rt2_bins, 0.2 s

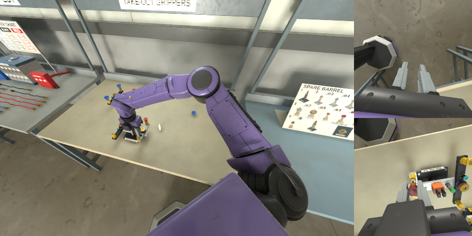R 549 -30 134, 0 0 -100, 70 71 0, 22. L 350 430 221, 0 0 -100, 96 27 0, 26. Base. Head -30 48. Camera 118 -39 669, 58 -33 -75, -50 -87 0

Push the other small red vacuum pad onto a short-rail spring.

0 128 128 123 128 128 128 254 128 128 128 128 128 128 184 128 128 128 128 128
